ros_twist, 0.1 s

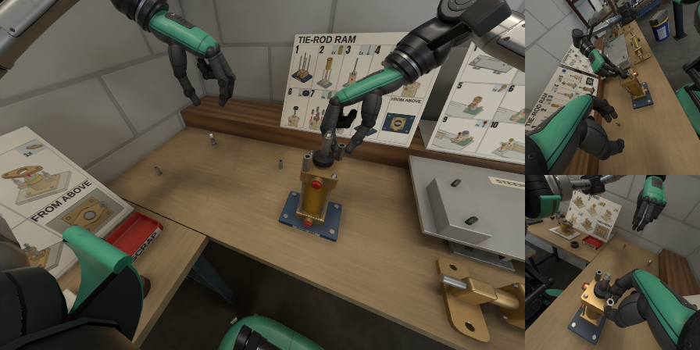R 470 21 1044, -33 -2 -94, -7 100 1, 10, tips 14 34 125, 24 59 126, 7 59 126, -10 40 66, -21 39 60. L 437 290 1122, 1 0 -100, -35 94 -1, 40, tips 15 -20 125, 23 -74 125, 6 -75 126, -10 -41 66, -22 -39 60. Base. Head 24 36. Camera 154 36 1256, 63 33 -71, 40 -91 -7

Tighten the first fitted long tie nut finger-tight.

right_twist: {linear: {x: 0.002, y: 0.007, z: -0.002}, angular: {x: 0.01, y: 0.01, z: 0.10}}
right_gripper: {position: 0.000}
right_thumb: {thumb_x: 0.008, thumb_y: -0.034, thumb_z: 0.001}
right_index: {index_x: 0.003, index_y: -0.020, index_z: 0.011}
right_middle: {middle_x: 0.000, middle_y: 0.037, middle_z: -0.002}
right_ring: {ring_x: 0.000, ring_y: 0.000, ring_z: 0.000}
right_little: {little_x: 0.000, little_y: 0.000, little_z: 0.000}
left_twist: {linear: {x: 0.000, y: 0.000, z: 0.000}, angular: {x: 0.00, y: 0.00, z: 0.00}}
left_gripper: {position: 0.040}
left_thumb: {thumb_x: 0.000, thumb_y: 0.000, thumb_z: 0.000}
left_index: {index_x: 0.000, index_y: 0.000, index_z: 0.000}
left_middle: {middle_x: 0.000, middle_y: 0.000, middle_z: 0.000}
left_ring: {ring_x: 0.000, ring_y: 0.000, ring_z: 0.000}
left_little: {little_x: 0.000, little_y: 0.000, little_z: 0.000}
cmd_vel: {linear: {x: 0.000, y: 0.000}, angular: {z: 0.00}}
head: {pan: 0.00, tilt: 0.00}
